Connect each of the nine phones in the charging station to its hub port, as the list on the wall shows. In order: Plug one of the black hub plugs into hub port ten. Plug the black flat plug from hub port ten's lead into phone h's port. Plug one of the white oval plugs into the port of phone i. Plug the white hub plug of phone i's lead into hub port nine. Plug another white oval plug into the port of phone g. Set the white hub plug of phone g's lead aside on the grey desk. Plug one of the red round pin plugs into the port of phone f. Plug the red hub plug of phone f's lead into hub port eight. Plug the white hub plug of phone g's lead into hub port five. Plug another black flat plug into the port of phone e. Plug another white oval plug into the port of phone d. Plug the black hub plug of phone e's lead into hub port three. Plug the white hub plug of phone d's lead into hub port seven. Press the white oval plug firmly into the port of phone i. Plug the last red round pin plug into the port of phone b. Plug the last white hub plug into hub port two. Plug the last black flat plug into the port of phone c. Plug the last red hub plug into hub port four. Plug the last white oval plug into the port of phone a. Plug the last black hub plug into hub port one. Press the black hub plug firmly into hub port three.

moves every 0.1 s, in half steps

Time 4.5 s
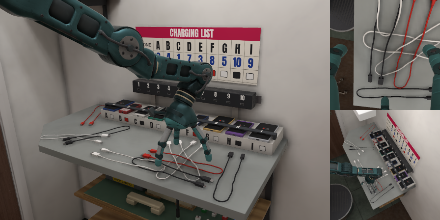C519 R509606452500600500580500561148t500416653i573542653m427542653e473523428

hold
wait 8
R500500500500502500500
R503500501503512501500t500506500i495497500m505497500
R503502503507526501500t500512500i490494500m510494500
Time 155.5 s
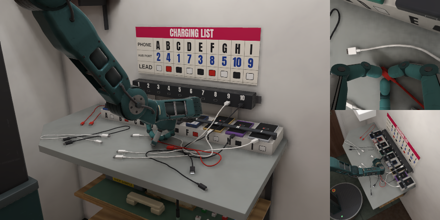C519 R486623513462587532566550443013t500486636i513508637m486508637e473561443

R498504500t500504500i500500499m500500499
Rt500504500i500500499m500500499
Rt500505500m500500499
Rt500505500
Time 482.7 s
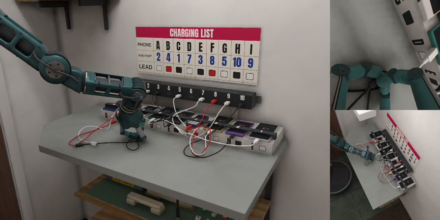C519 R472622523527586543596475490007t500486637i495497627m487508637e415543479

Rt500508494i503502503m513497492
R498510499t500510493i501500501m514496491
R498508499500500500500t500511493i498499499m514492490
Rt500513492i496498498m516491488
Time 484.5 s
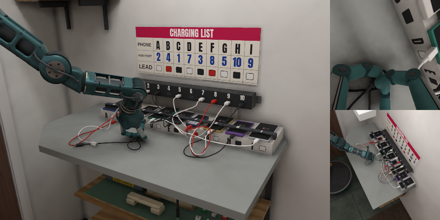C519 R473622523528586542596474489009t500486638i492495626m487508638e415543479

Rt500496499i522513510m498501498
Rt500495499i518510507m497502498
Rt500495499i514508504m496502499
Rt500498499i507504502
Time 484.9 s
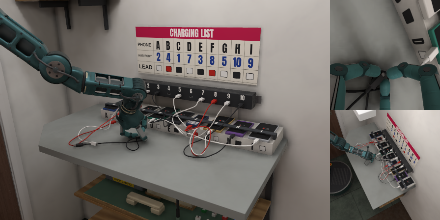C519 R473622523528586542596474489017t500481637i512507635m485509636e415543479

Rm497502501
Rt500501500
R498504499
R496506500
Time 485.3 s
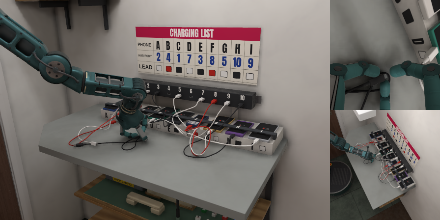C519 R473622523528586543596474489021t500481636i516509636m483510636e415543479

R493506497499500502500
R492504494m500500501
R490504489
R489504486m500500502
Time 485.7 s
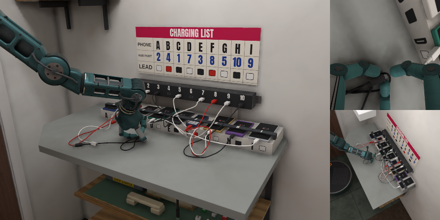C519 R472623522527586542596475490020t500482636i516509636m484509636e414545478

R491504490
hold
hold
hold
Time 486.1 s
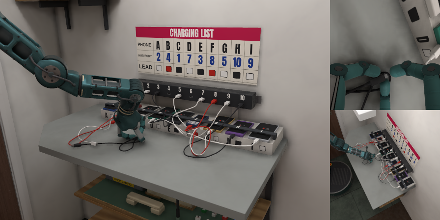C519 R471623521527586542596475490020t500482636i516509636m485509636e413546477

Rt500499500m497502501
Rt500498500
R499502497
R499500497
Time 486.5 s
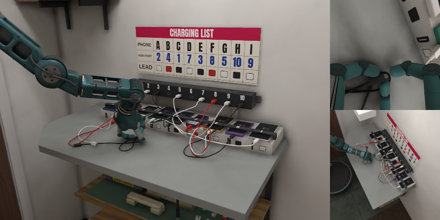C519 R471623521527587542596475490021t500480636i516509636m484509636e413546477

R499500497500504500500m497502502
R495500496500514500500m497502502
R493500495502520501500t500501500
R492498494502522501500
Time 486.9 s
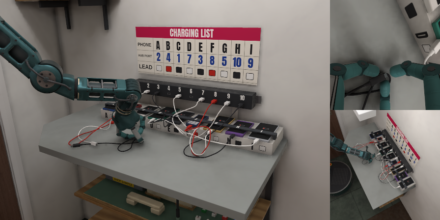C519 R470622520531586539595475480022t500480636i516509636m482510637e409549476

R492500494500522500500
R492500494500522500500
R493500495502522501500
R495500496502522501500
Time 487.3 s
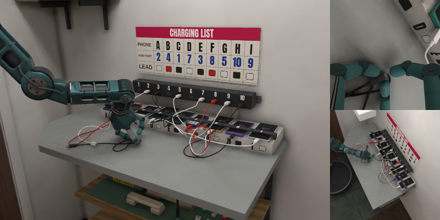C519 R469622518537587534590475464023t500481636i516509636m482511638e402554474

R495500496500518500500m501500500
R497502497
R500504500t500505500i496498500m505497499
Rm505497499
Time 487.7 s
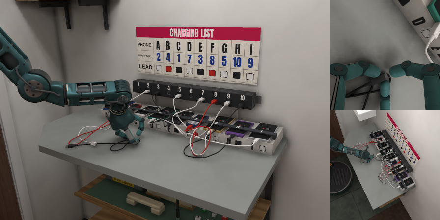C519 R468622518539587531588475459018t500483636i515508636m484509637e399556474

Ri496498500m505497499
Rt500499500i496498500m501500500
Ri496498500
Ri496498500
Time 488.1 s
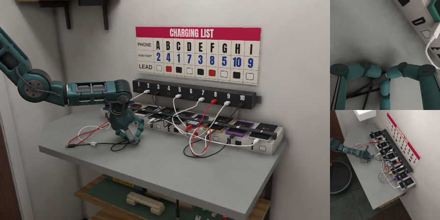C519 R469623518539587531588475459014t500483636i510506636m485509637e399556474

Ri496498500
Ri496498500
Ri496497500
Ri496497500
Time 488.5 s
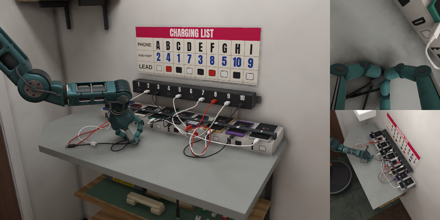C519 R469623518539587531588475459011t500483636i506503637m485509637e399556474

Ri499500500
Rt500502499i499499498m503498498
hold
hold
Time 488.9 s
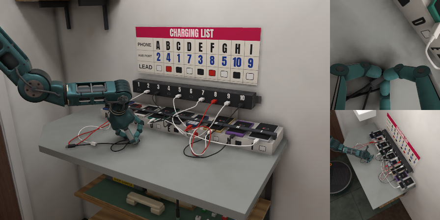C519 R469623518539587531588475459009t500484636i505503636m486508636e399556474

Rm502499499
hold
hold
hold
Rt500502499i498499499m503498498
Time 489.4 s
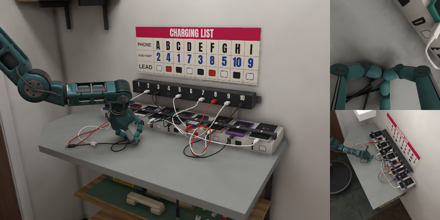C519 R469623518539587531588475459008t500484636i505503635m486508636e399556474

Rt500504498i495497497m506497496
Rt500506497i492495494m509495494
Rt500507496i492495493m510494493
Ri492495493
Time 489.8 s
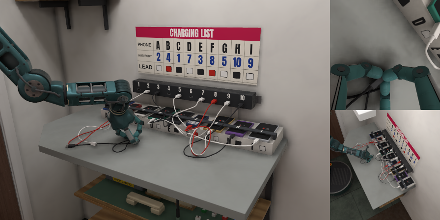C519 R469623518539587531588475459005t500486635i503501634m486508636e399556474

Ri493496495m512493492
Rt500506496
Rt500505497i496497498m509495494
hold
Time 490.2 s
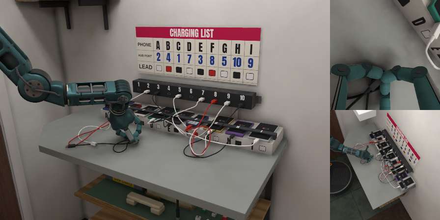C519 R469623518539587531588475459002t500487635i501501632m488507636e399556474

hold
Rt500504497i497499498m507496495
Rt500500499i505503501m502499497
R500500500t500495501i514508503m497502500
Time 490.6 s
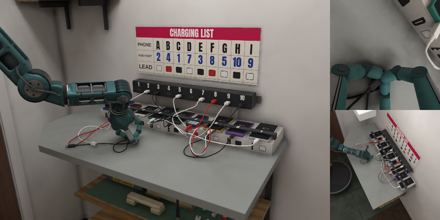C519 R469623518539587531588475459003t500486635i501501632m488507636e399556474

Rt500493501i516509504m495503500
Rt500494501i513508503m494503501
hold
Rt500499500m496502501
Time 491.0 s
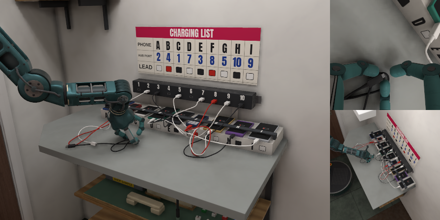C519 R469622518539587531588475459023t500479636i517510636m483510635e399556474

Rm496502502
Rt500501500
hold
R500500500
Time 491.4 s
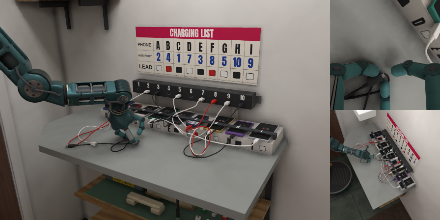C519 R468622518539587531588475459025t500480636i518510636m482510636e399556474

R500498500m498501502
R500492500
R500484500
R495478496m501500500
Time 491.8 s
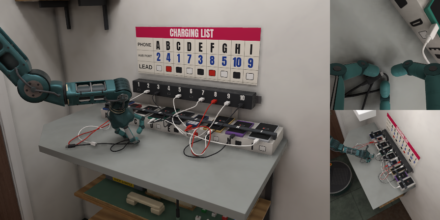C519 R468621518539587531588475459026t500480636i518510636m480511638e399556474

R487478490m502499499
R479482482
R475488478
R478494481
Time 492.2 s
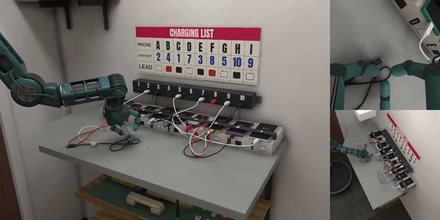C519 R464617514539587531588475459025t500480636i518510636m482510637e394559471

R488498493
hold
hold
hold
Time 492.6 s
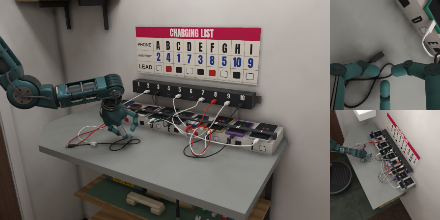C519 R463617514539587531588475459024t500480636i518510636m482510637e392560471

hold
hold
hold
hold
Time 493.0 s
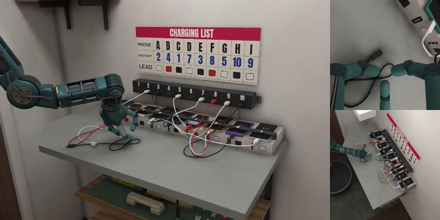C519 R463616514539587531588475459024t500480636i518510636m482510637e392560471

hold
hold
hold
hold
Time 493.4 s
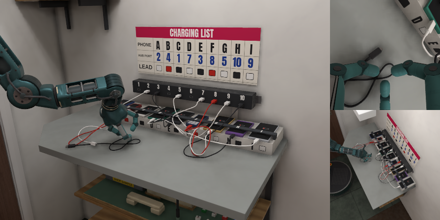C519 R463617514539587531588475459024t500480636i518510636m482510637e392560471

hold
hold
R495502515499500502500
R491506531495500507500t500502499i497498499m504498498
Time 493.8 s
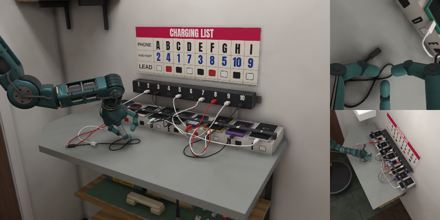C519 R463617515539587531588475459024t500480636i518510636m482510637e392559471

R488510536490498513500t500501500i499499500m501499499
R492512534486496516500t500502499i498499499m503498498
R493518525487496514500t500500501i500500501m499500501
R495522515491496511500
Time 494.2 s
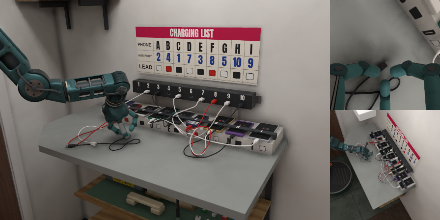C519 R461619521530592525591480463020t500481636i516509636m484509635e398556477

R497522507
R499518502499500502500t500502500i498499500m502499500
Rt500505500i495497500m504497500
R500504500t500505500i499500500
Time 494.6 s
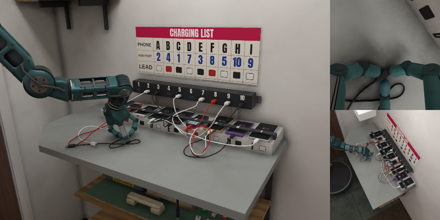C519 R460623522526594522592483464020t500482637i516509637m484509636e401554479

Rt500505500m504498500
Rt500501499i497498498m502499499
Rt500504496i491495495m507496495
Rt500507494i487492492m511493492
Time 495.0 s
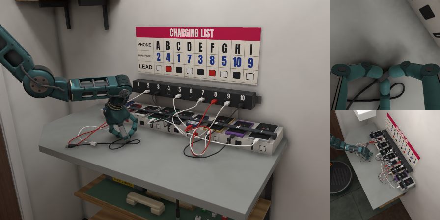C519 R460623522526594522592483464014t500486636i514508636m487508636e401554479

Rt500508495i487492491m513493491
Rt500508495
hold
hold
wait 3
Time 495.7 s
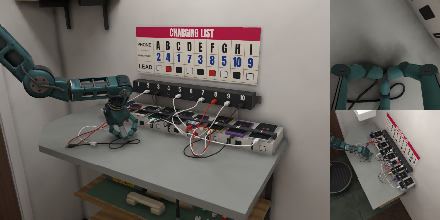C519 R460624522527594522592483464012t500487635i512507636m487508636e401554479

R498502499503500497500
R498502499506500492500
R496502498508500491500
R496502498511500490500
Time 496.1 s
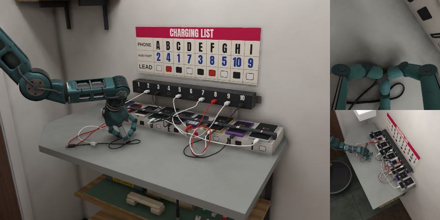C519 R460623522531592526591480464012t500487635i512507636m487508636e398556477

R498502499511500490500
R498502499509500489500
R498504499506500492500
R500504500504500495500
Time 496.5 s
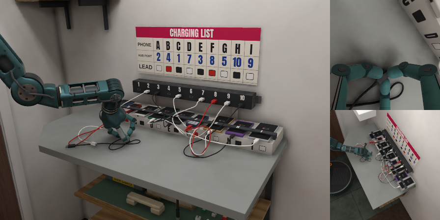C519 R460623522538587531589475462011t500487635i512507636m487507636e393559475

hold
hold
R498498504502498501500
R494494508502496501500
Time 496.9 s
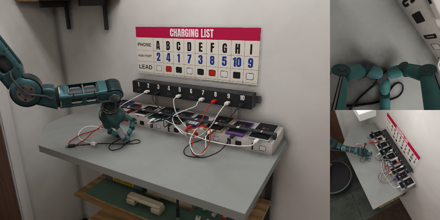C519 R460623523538587532589475462011t500487635i512507636m487508636e392559474

R490492518502494501500t500507496i490494493m511494493
R485492524500494500500t500505497i492495494m509495494
R482496525501494498500
R482504525500492500500
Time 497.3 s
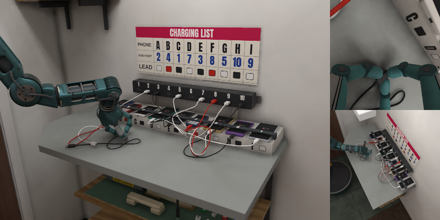C519 R456622528537586534591475467011t500487635i512507636m487508636e391559476

R488510517502494501500
R493512510500496500500t500504498i494496496m507496496
R496508505500496500500t500501500i498499499m503499499
Rt500499500i501500500m499500500
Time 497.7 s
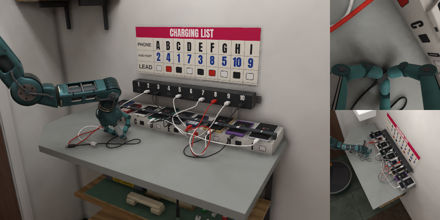C519 R455623530536586536592474470012t500486636i512507637m487508637e391559477

Rt500499500i501501500m499501500
Rt500498500i502501500m498501500
Rt500497500i503502500m497502500
Rt500494500i506503500m495503500
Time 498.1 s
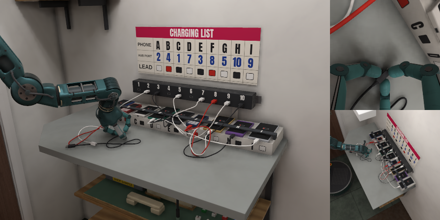C519 R455623530536586536592474470016t500484636i514508637m486508636e391559477

Rt500494500m494504501
Rt500494501m493504502
Rt500495501
Rm495503502
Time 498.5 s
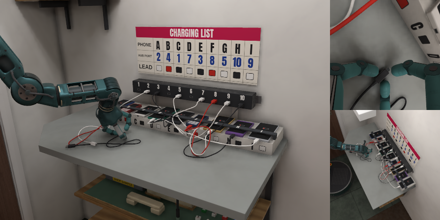C519 R455623530536586536592475470026t500478635i518511637m482510636e391559477

Rm495503502
Rt500498502
R499504497
R499502497m496502502
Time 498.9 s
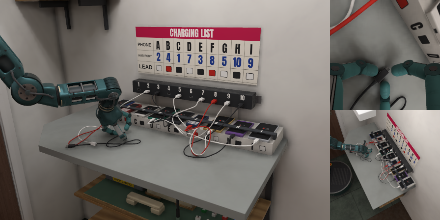C519 R455623530535586536592475470028t500477636i518511637m480512636e391559477

R501498498t500500501m499501502
R499494497499502502500t500502499i498499498m502499499
R497490497492502509500t500505498i495497497m505497497
R495490496481500518500t500501499i501500500m502499499
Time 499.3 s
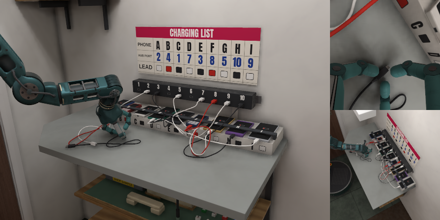C519 R454621530533588533593477470025t500479636i517510635m481511636e392559477

R496492494477500523500t500500501
R496494494478500521500
R497496497487500514500t500499501i501501501
hold
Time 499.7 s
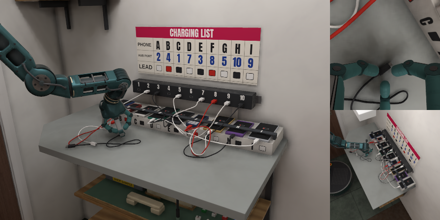C519 R453620528520596520595486473026t500479637i519511636m481511636e400554482

hold
hold
R497492503494496504500
R496486505490492509500
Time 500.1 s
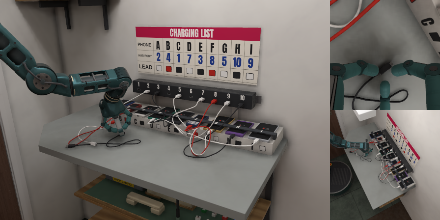C519 R452619528517597518596487475026t500479637i519511637m481511636e401553483

R498496505488492512500
R498512504489492510500
R499520502493496506500
R498520499
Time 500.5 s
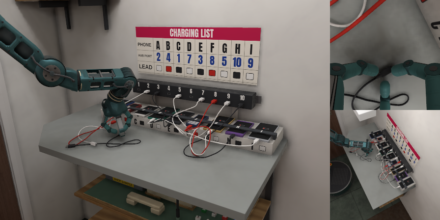C519 R452622529511599512598492480026t500479637i519511637m481511636e406548487

R498512499
R501506498
R503504499
hold
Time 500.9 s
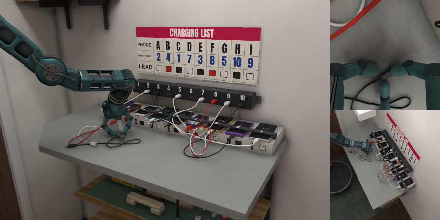C519 R452623529511599512598492480026t500479637i518511636m481511636e407547488

R501502498
R501502498
R501504498
R501504498
R501504498
R501506498t500503500i499499501m502499501
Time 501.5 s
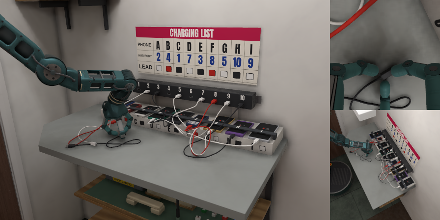C519 R452623528511599513598492480026t500479637i518510635m481511636e407547488

R502504501t500505500i497498501m504498501
R504504502t500505500
R504504502t500505500i497498502m505497500
R501504503t500504500i497498502m505497500
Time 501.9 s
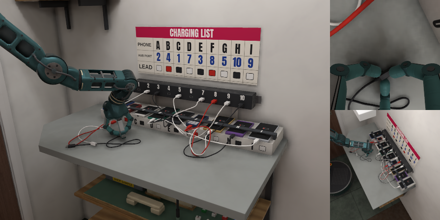C519 R453623529511599513598492480018t500483637i515509635m484509637e408546488

R501504503t500504500m501500500
R501504503t500504500i497499502m500500499
Rt500500499i497499502
Rt500499499
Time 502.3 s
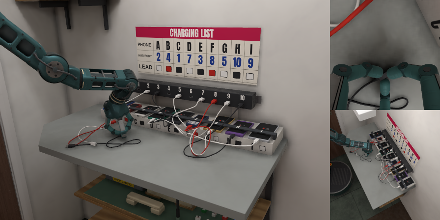C519 R454623529511599513598492480012t500487637i511506635m485509637e409545489

Ri497499502
Ri497499502
hold
Ri498499502
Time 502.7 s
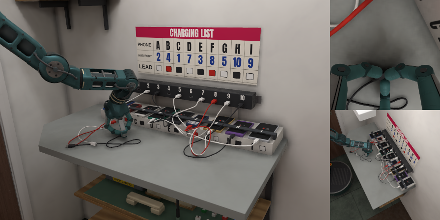C519 R454623529511599513598492480009t500486636i507504634m485509637e409545489

Ri498499502
Ri498499502
Ri501501502m501499499
Rt500504498i498499499m506497496
Rt500507496i494497496m510494493
Rt500509494i492495493m513493491
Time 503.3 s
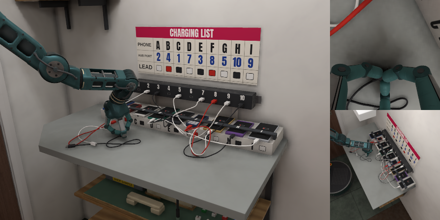C519 R454623529511599513598492480005t500486636i502501632m486508636e409545489

R498504499501500498500i493496495
R498504499503500497500
R496504498507500494500
R496504498510500493500
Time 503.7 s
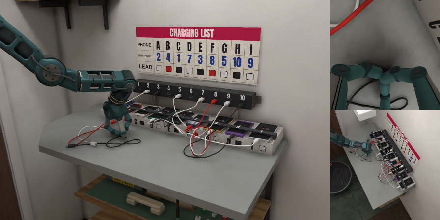C519 R454623529514598516597489479004t500486636i499500631m486508636e407547487

R496504498511500490500
R496504498514500489500
R496504498518500484500
R497504497521500481500
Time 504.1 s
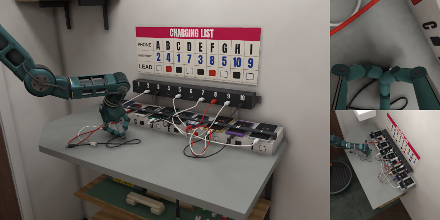C519 R454623529524593527596482478004t500486636i499499630m486508636e400554482

R497504497521500481500
R499504497521500483500
R498504499514500489500
hold
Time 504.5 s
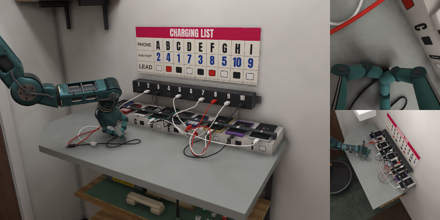C519 R454623529533586538594475475004t500486636i499499630m486508636e392559476

hold
hold
R500500500
R500492500
R500476500500498500500t500510493
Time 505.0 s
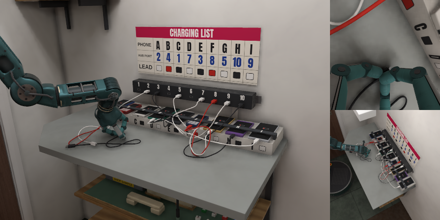C519 R454622529533586538594475475004t500486636i499499630m486508636e391559476

R501460503502496501500
R506444507504492502500
R514434517504486502500
R528452541504480502500
